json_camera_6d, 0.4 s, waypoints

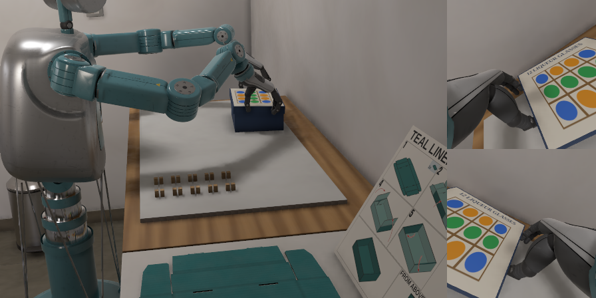R 121 -131 1861, -3 82 58, 100 5 -1, 66, tips 13 8 124, 20 88 125, 4 89 125. L 108 -218 2084, -1 99 13, -99 1 -12, 68, tips 13 -6 125, 20 -89 125, 4 -89 125. Base. Camera 613, -3 -94 -34
{"right": {"position": [0.121, -0.131, 1.861], "rotation": [0.039, -0.577, 0.816, 0.999, 0.047, -0.014], "gripper": 0.066, "thumb": [0.013, 0.008, 0.124], "index": [0.020, 0.088, 0.125], "middle": [0.004, 0.089, 0.125]}, "left": {"position": [0.108, -0.218, 2.084], "rotation": [0.117, 0.129, -0.985, -0.993, 0.009, -0.117], "gripper": 0.068, "thumb": [0.013, -0.006, 0.125], "index": [0.020, -0.089, 0.125], "middle": [0.004, -0.089, 0.125]}, "base": [0.000, 0.000, 0.000]}

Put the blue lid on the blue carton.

{"right": {"position": [0.119, -0.130, 1.866], "rotation": [0.025, -0.567, 0.823, 1.000, 0.016, -0.019], "gripper": 0.067, "thumb": [0.015, 0.006, 0.124], "index": [0.021, 0.089, 0.125], "middle": [0.004, 0.088, 0.125]}, "left": {"position": [0.108, -0.210, 2.085], "rotation": [0.101, 0.099, -0.990, -0.995, 0.031, -0.098], "gripper": 0.068, "thumb": [0.015, -0.005, 0.125], "index": [0.021, -0.088, 0.125], "middle": [0.004, -0.089, 0.125]}, "base": [0.000, 0.000, 0.000]}
